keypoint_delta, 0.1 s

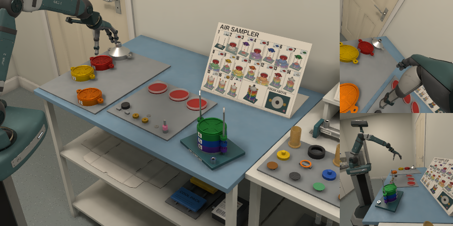R -311 836 1745, 1 100 0, 50 0 87, 96, tips 15 -11 123, 21 105 124, 4 105 125. Base. Camera 1085, -3 56 83, 100 6 0

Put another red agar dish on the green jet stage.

R530519507497500501504500497t500500500i500500500m500500500 B500500500
